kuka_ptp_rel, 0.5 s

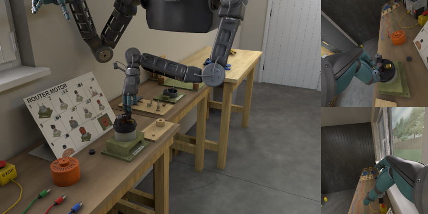R joints 7 27 28 142 49 -78 45, 475 -318 1425, 56 55 -62, 83 -40 39, 96, tips 15 -12 123, 21 106 124, 4 106 125, -13 107 122. L joints 18 0 -72 99 -21 -108 91, 347 -86 1026, 0 -1 -100, -90 -44 0, 16, tips 16 -29 125, 24 -61 126, 7 -60 126, -10 -40 66. Torso joints 756. Base. Camera 1327 596 1548, -81 -43 -40, -47 88 -1

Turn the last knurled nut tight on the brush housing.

R: PTP_REL {A1 -0.03, A2 -0.02, A3 0.00, A4 -0.04, A5 -0.01, A6 0.06, A7 -0.06}
L: PTP_REL {A1 10.40, A2 18.11, A3 -6.10, A4 12.53, A5 22.49, A6 30.12, A7 -33.93}
L: GRIP(0.0)
L: SET_thumb({thumb_x 1.2, thumb_y -10.2, thumb_z -3.4})
L: SET_index({index_x -1.1, index_y 6.5, index_z -2.3})
L: SET_middle({middle_x -0.7, middle_y 6.8, middle_z -2.8})
L: SET_ring({ring_x 0.0, ring_y -0.1, ring_z -5.4})
